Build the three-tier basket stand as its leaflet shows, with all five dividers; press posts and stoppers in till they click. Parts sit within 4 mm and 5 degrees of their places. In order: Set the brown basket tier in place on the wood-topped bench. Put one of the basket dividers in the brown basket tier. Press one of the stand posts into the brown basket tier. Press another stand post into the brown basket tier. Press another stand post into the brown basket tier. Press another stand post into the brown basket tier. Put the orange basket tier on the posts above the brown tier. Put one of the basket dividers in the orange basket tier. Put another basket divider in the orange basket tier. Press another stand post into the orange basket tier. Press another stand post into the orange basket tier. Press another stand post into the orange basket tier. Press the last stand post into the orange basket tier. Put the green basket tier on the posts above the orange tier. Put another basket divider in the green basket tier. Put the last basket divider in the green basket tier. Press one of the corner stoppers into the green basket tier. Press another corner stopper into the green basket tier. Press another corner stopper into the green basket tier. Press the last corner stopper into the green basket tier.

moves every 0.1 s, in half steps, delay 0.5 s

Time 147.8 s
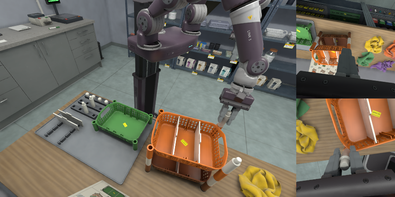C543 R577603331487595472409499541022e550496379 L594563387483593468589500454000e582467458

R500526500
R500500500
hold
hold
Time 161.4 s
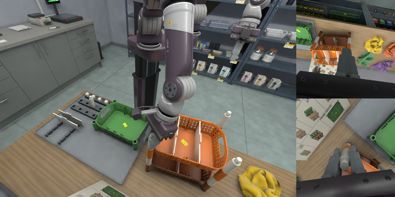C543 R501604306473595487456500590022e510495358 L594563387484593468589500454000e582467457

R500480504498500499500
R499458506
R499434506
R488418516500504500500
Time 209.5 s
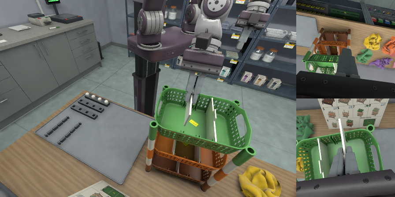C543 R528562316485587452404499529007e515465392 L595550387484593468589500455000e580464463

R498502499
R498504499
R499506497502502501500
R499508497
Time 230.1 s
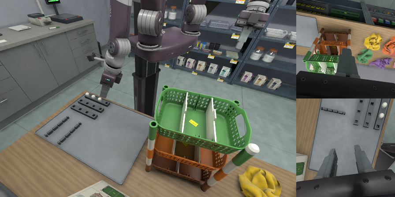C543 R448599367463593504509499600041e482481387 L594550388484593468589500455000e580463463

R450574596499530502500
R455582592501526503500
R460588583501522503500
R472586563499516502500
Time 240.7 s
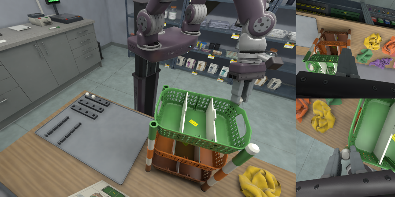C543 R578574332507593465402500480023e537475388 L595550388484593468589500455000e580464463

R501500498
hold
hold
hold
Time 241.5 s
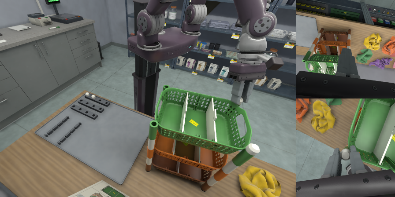C543 R579575332507593465402500480023e537475388 L595550388484593468589500455000e580464463

R498492503
R498480503
R496462502
R487436499500502500500
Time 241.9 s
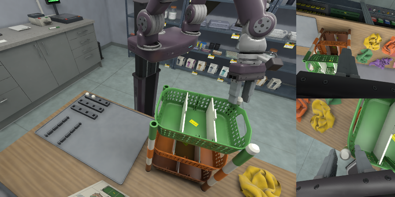C543 R578575332507594466402500480041e537475388 L595550388484593468589500455000e580464463

R463422497500508500500
R421430493500518500500
R387450491500528500500
R368474492499536502500
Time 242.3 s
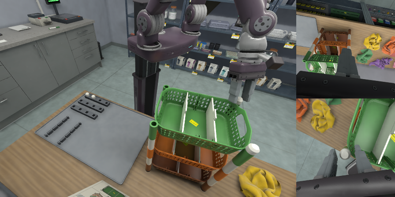C543 R578573332507594466402500480041e536474389 L595550388484593468589500455000e580464463

R361496495499540502500
R360512501499544502500
R362522510498546503500
R364528515498548503500
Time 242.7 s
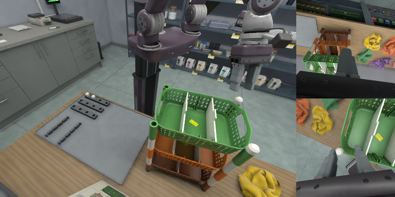C543 R570559331505594465401500487041e527467394 L595550388484593468589501455000e580464463

R364534522498552503500
R365538528500554504500
R367542533500556504500
R371544538498556503500
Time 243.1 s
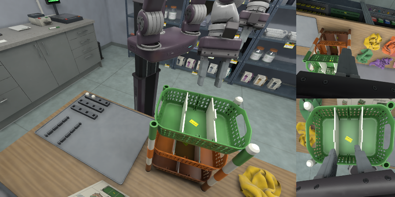C543 R541557330495593465401501516041e515462398 L595550388484593468589500455000e580464463

R374546544497558505500
R376550553499558506500
R380550557500558504500
R383552561498558503500
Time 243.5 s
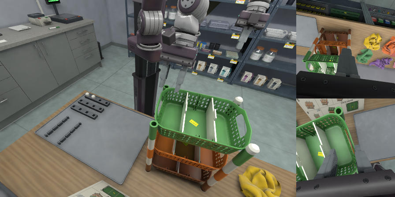C543 R512565334481593469414500551041e508461399 L595550388484593468589500455000e580464463

R389552567500558504500
R392554573500558504500
R396554578499556506500
R400556583499554506500
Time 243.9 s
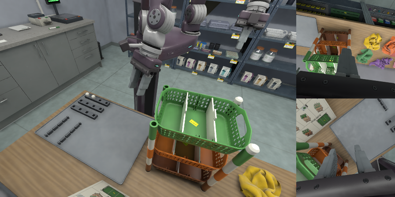C543 R485575343468592478442499582041e501465394 L595550388484593468589500455000e580464463

R405556586500552504500
R411556589501552505500
R415560594501550505500
R418560596500546504500
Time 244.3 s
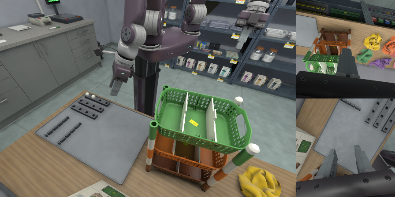C543 R460587357461592494481499598041e491472389 L595550388484593468589500455000e580464463

R423562596501544503500
R429564597502540504500
R433566598501536505500
R439570596500534504500
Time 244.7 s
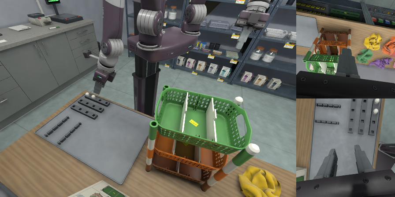C543 R440600374460591510521499598041e477482388 L594550388484593468589500455000e580464463

R442576598501532503500
R448582592501528503500
R458586580501522503500
R470584559501516503500
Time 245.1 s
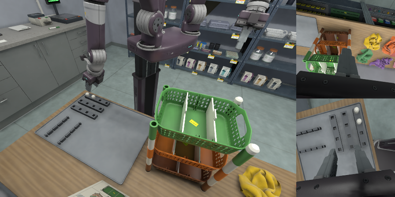C543 R423615395464590523552499586041e460496393 L594550388484593468589500455000e580464463

R482570538501508503500
R493550519501504503500
R500528507
R503512502
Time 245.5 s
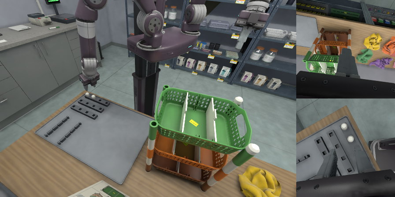C543 R410632415470590531570499571041e446513403 L594550388484593468589500455000e580464463

hold
hold
hold
hold
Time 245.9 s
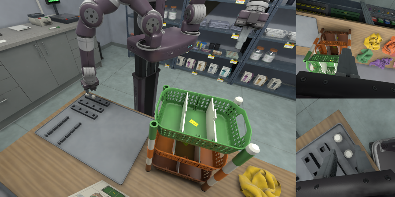C543 R405647424472590534576499565041e440528408 L594550388484593468589500455000e580464463

hold
R503498499
hold
hold
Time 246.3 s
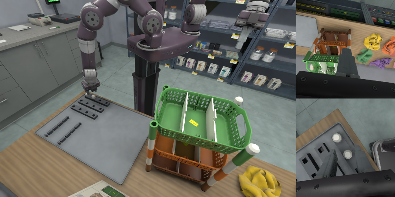C543 R405649424471589534576499565041e440530409 L594550388484593468589500455000e580464463

hold
R504508500
R504518500
R505532499
R505540499498500499500
R506536501
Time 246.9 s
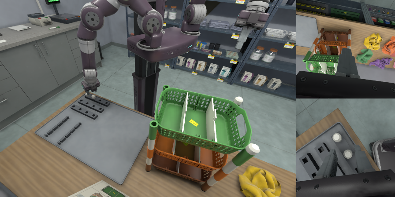C543 R405649424471589534576499565041e440530408 L594550388484593468589500455000e580464463

R503522502
R503510499
hold
R502498501
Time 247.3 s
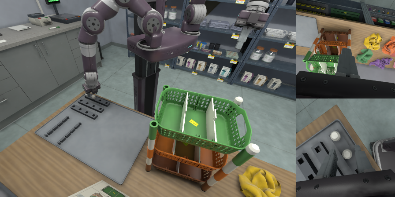C543 R406654424472590534576499565041e440534408 L594550388484593468589500455000e580464463

R502498501500500500460
R502498501
hold
hold
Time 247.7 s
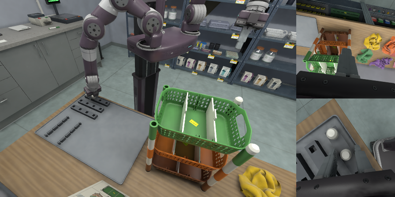C543 R406659424472590534576499565041e439540408 L594550388484593468589500455000e580464463

hold
hold
R502484501
R503468499
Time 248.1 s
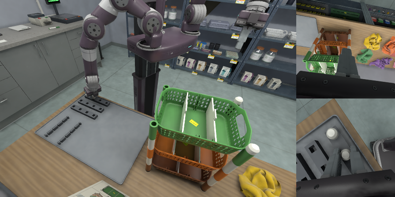C543 R406659424472590534576499565023e439540408 L594550388484593468589500455000e580464463

R507444492500498500500
R516424481500494500500
R533412456500488500500e525412469 Le500502500
R549410432501480498500
R559412416501472498500
R562418411501470498500
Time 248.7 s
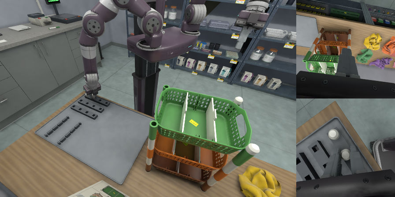C543 R406655423472590534576499565023e440537408 L594550388484593468589500455000e580464463

R564424410501466498500
R567424409499464497500
R568426412499462497500
R569426411498458499500
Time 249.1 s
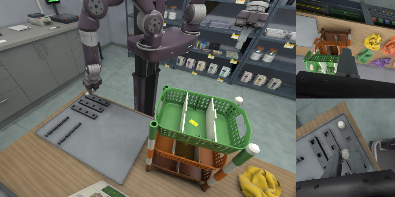C543 R414635412467590530567500574023e446518402 L594550388484593468589500455000e580464463

R573428408498456499500
R573430411501456498500
R574430409501456498500
R576428410499454497500
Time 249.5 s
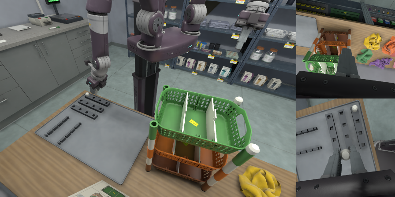C543 R429616390460590519543500590023e466497391 L594550388484593468589500455000e580464463

R577428408499454497500
R579430409499454497500
R582430411499454497500
R584432412499454497500
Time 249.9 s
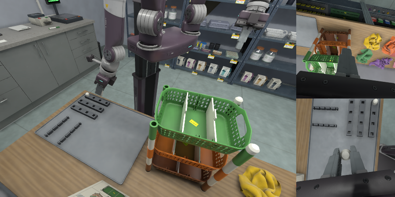C543 R443603372456589507515499599023e478487388 L594550388484593468589500455000e580464463

R584434412500454500500
R586434413498456499500
R589436415499458497500
R592440415499458497500
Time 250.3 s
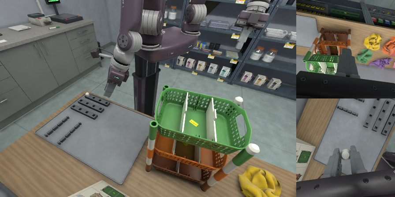C543 R459587352457590492481500598023e490474387 L594550388484593468589500455000e580464463

R595446414498460499500
R595454417498462499500
R585476427498468499500
R570498439498474499500
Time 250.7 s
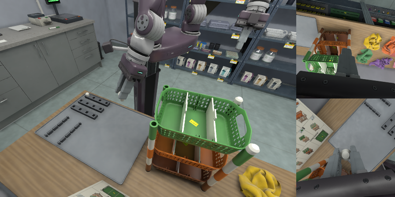C543 R477573333462590478450500587023e499467389 L595550387484593468589500455000e580464463

R542516464498484499500
R519522488
R504514500
hold
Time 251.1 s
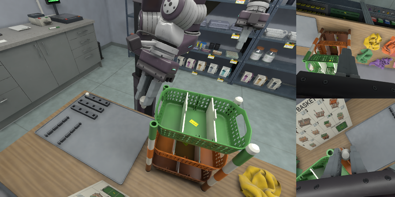C543 R497563315469590469428500569023e506466387 L595550388484593468589500455000e580464463

hold
hold
hold
hold
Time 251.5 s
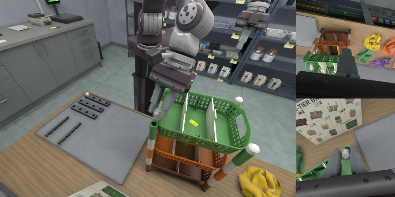C543 R505567308473590466422500563023e509470381 L595550387484593468589500455000e580464463

hold
R497496505
hold
hold
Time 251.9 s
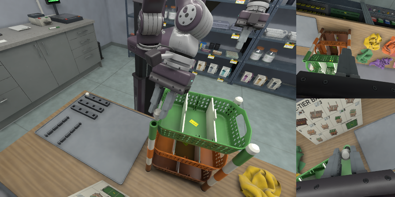C543 R505567308473590466422500563023e509470380 L595550388484593468589500455000e580464463

hold
hold
R499500502
R497502501
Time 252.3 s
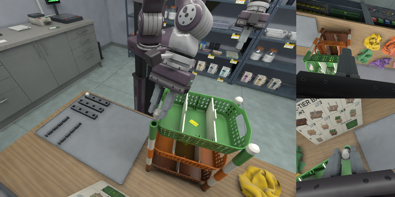C543 R504567308473590466422500563023e509470381 L595550388484593468589500455000e580464463

R494504499
R493504496
R493504496
R497506498
R499508502
R500508504
